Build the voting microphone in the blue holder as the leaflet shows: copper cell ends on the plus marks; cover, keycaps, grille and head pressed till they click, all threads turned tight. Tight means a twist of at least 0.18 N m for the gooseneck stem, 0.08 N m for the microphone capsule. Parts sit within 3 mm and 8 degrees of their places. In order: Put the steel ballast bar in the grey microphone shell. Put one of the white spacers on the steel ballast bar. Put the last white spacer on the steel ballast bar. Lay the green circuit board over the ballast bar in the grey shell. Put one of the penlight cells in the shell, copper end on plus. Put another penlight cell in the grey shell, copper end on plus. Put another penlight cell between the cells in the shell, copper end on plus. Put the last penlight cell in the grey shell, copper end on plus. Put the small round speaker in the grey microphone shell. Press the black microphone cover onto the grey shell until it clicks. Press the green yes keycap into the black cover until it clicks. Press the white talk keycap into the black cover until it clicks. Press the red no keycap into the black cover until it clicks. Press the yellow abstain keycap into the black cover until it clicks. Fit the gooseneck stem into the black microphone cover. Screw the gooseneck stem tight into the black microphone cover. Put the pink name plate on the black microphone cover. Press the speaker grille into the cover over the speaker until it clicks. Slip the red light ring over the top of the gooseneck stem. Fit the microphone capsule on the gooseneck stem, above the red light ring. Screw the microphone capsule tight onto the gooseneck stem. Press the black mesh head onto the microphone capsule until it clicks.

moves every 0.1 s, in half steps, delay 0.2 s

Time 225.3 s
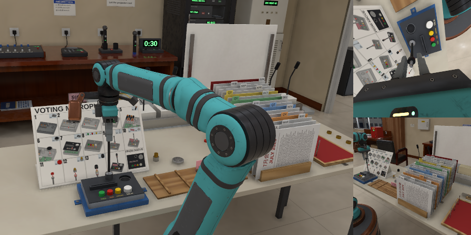C521 R451631525500600502537502407026

R500498500498448501500
hold
R499498498499496498500
hold
hold
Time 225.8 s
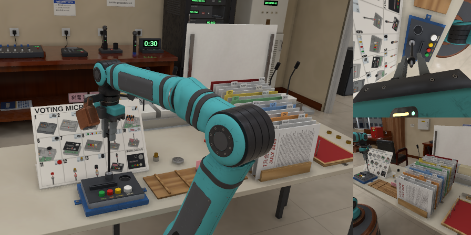C521 R451631525499600500577501436026

R501498497500500500474
hold
hold
hold
R501498497501510502500
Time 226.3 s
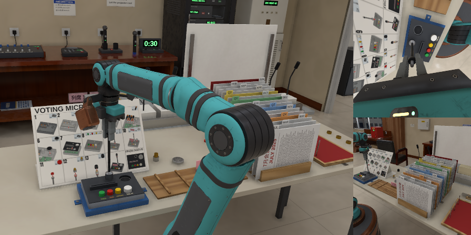C521 R451631525500600500577500437018

R501498497501550502500
R501498497501594502500
R501498497500620500500
R501498497500628500500
R501498497502630499500
R501498497502630499500
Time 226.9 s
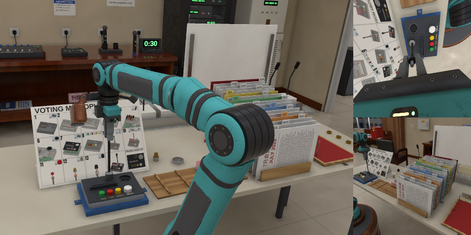C521 R451631525500600501540501408018

R501498497502630499500
R501498497502630499500
R501498497502630499500
R501498497502630499500
R501498497502630499500
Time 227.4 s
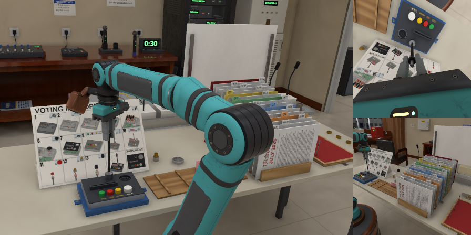C521 R451631525501600500442501418018

R499498498502632499500
R499498498502632499500
R499498498501630497500
R501498497501630497500
R501498497499630498500
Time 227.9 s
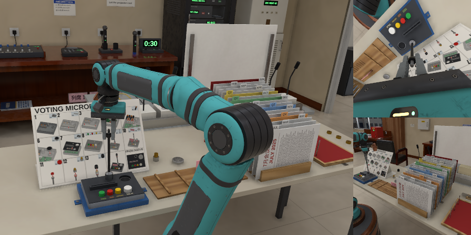C521 R451631525500600500400500498018

R501498497499626498500
R501498497499612498500
R501498497499600498500
R499498498500596500500
R499498498500594500500
